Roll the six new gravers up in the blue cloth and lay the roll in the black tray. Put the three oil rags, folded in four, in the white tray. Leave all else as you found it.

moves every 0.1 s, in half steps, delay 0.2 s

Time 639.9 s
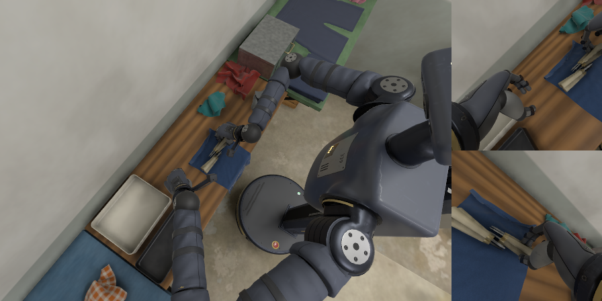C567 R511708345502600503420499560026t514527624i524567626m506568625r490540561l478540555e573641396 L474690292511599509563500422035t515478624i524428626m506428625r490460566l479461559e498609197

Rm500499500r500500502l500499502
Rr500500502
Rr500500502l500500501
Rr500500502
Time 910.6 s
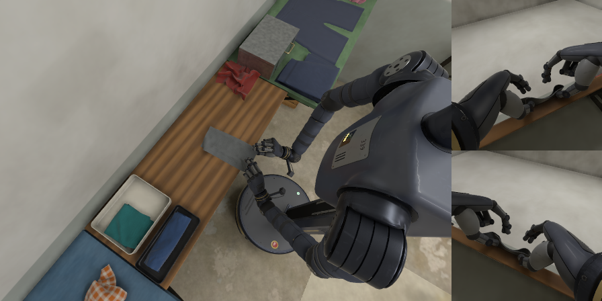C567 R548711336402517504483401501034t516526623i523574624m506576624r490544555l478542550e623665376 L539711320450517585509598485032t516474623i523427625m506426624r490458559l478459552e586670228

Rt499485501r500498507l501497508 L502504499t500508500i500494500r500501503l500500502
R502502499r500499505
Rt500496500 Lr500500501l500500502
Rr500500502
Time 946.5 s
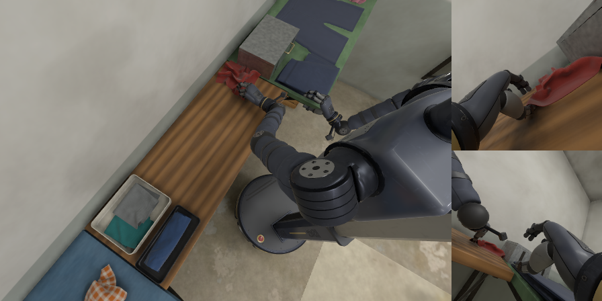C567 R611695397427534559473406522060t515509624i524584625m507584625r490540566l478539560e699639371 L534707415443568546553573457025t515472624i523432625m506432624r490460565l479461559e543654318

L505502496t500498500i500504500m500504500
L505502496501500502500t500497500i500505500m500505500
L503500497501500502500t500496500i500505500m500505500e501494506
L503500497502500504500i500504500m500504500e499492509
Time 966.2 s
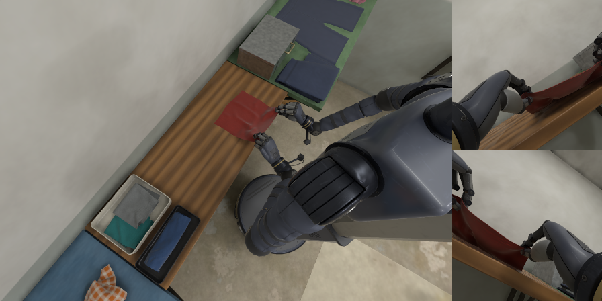C567 R576699386410525536477403509000t514541625i521549625m508550626r490543556l478542551e678653373 L547696347446551567532586460000t516457623i524446625m506448624r490457556l478458551e537668241

R481444502498504496500e518476516 L474448505496504495500
R480444500498506496500e517482510 L471446508494508496500
R480444498498506496500e516484506 L469446509495508498500
R482446494498506496500e514488503 L468446507497508497500
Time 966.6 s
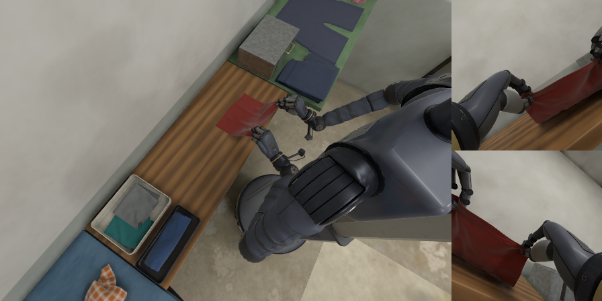C567 R572686387412528539474404512000t514541625i521549625m508550626r490543556l478542551e682648376 L542684348450555567533583456000t516457623i524446625m506448624r490457556l478458551e531665237

R486446493498508496500e513490501 L466446508496510495500
R489446489499510498500 L467446510494512496500
R490444487499512498500 L466446512495514498500
R492442482499514498500 L464444513497516497500
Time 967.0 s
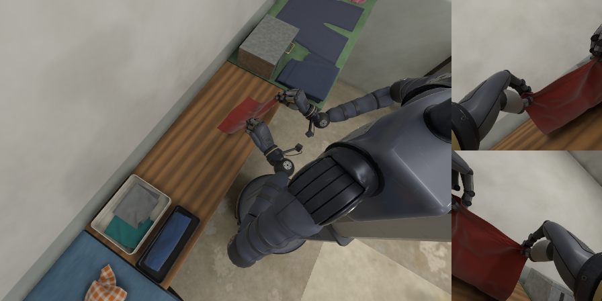C567 R569674385416531544472405514000t514541625i521549625m508550626r490543556l478542551e685645377 L535672350457559568532580450000t516457623i524446625m506448624r490457556l478458551e521661235

R492440477499516498500 L462442512494520496500
R491440473499518498500 L462442514495524498500
R490442472499520498500e486524482 L462444514495526498500
R489450470500522500500e476530480 L462450514495526498500
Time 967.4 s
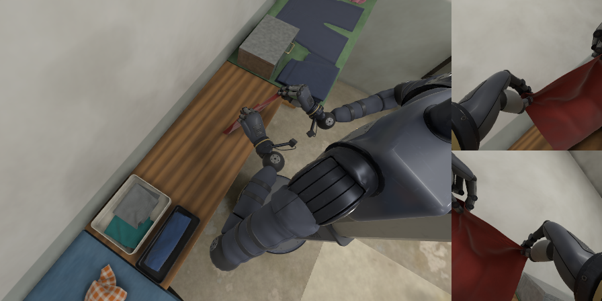C567 R568661381422533553472406519000t514541625i521549625m508550626r490543556l478542551e686648373 L527660353469563571525578442000t516457623i524446625m506448624r490457556l478458551e507652235

R489456470500520500500e470538471 L463458516495528498500
R489466470500518500500e469540468 L468466516496528500500
R488476468500518500500e465540465 L470474515497526499500
R489482463500516500500e462538462 L471482514497524499500
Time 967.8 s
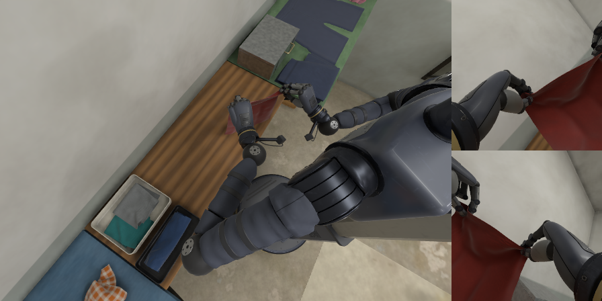C567 R565651374433534566475406524000t514541625i521549625m508550626r490543556l478542551e681655367 L519650357487566574511575435000t516457623i524446625m506448624r490457556l478458551e490635235

R488486462500514500500 L473488514497524499500
R486490458500514500500 L475490513497524499500
R484492457500514500500 L475490513498524501500
R483494455500512500500 L477494512498524501500
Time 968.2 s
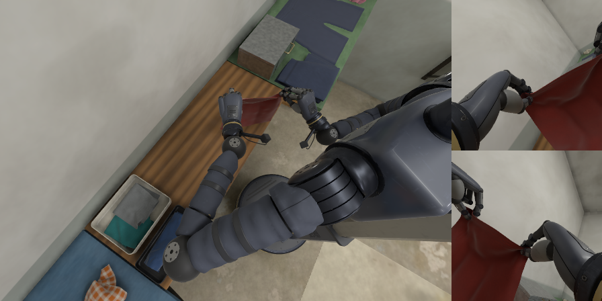C567 R563648366440534572478406526000t514541625i521549625m508550626r490543556l478542551e672664358 L515647360500568573501573432000t516457623i524446625m506448624r490457556l478458551e484624234

R481496456500512500500 L479496511498524501500
R479498457500514500500 L481496511498524501500
R477500457500514500500 L485498511498526501500
R474500455500514500500e446518451 L487500510498528501500
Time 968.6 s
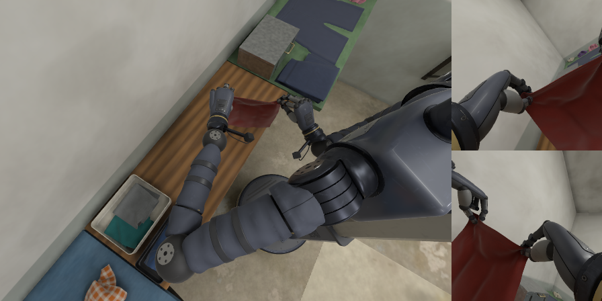C567 R559647357448534578481406528000t514541625i521549625m508550626r490543556l478542551e662670346 L510646362513569571487572432000t516457623i524446625m506448624r490457556l478458551e482620235

R471500452500514500500 L487500510497530499500m500507496
R469502452500514500500 L489500509497528499500
R472502455500514500500 L491502508498528501500
R477502462500510500500 L495502509500524500500i498509496
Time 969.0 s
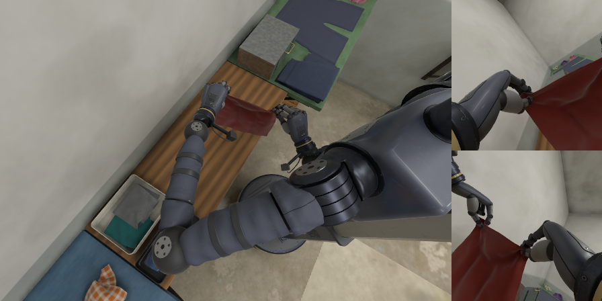C567 R553648346457534583484406530000t514541625i521549625m508550626r490543556l478542551e650674333 L508646364528570566473571435000t516457622i524446625m506448624r490457556l478458551e480620240

R483502470500508500500 L497500508500518500500
R490500482
hold
L500500500498502501500i497509497
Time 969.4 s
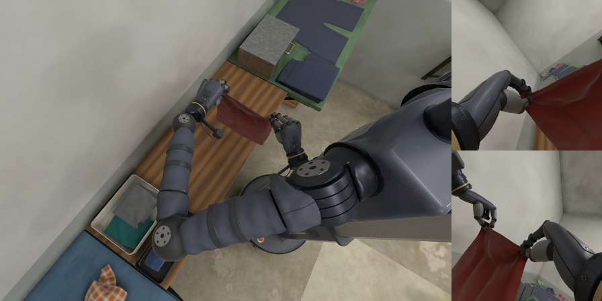C567 R550648340462534586486406531000t514541625i521549625m508550626r490543556l478542551e643674325 L507646365537570561464571440000t517457622i524446625m506448624r490457556l478458551e479622245

hold
L500500500500500500500
hold
hold
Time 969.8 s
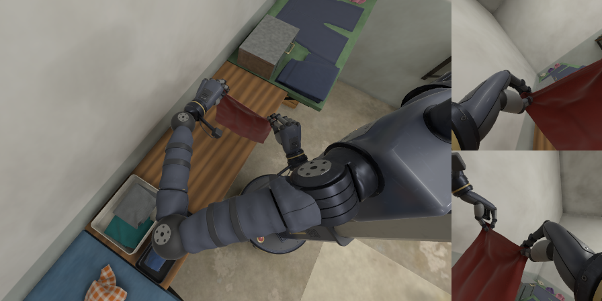C567 R550648340462534586486406531000t514541625i521549625m508550626r490543556l478542551e643674325 L507646365537571560463571440000t516457623i523446625m506448624r490457556l478458551e479621245

Lt501484493
hold
hold
hold
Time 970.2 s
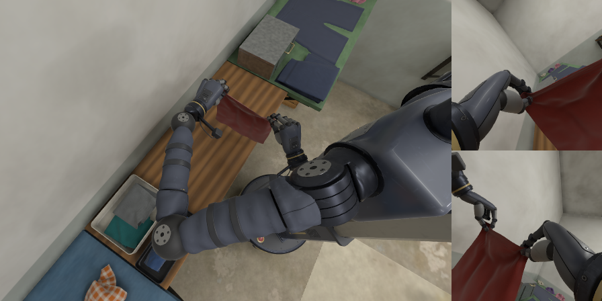C567 R550648340462534586486406531000t514541625i521549625m508550626r490543556l478542551e643674325 L507646365537571560463571440000t516457623i523446625m506448624r490457556l478458551e479621245

hold
hold
hold
hold
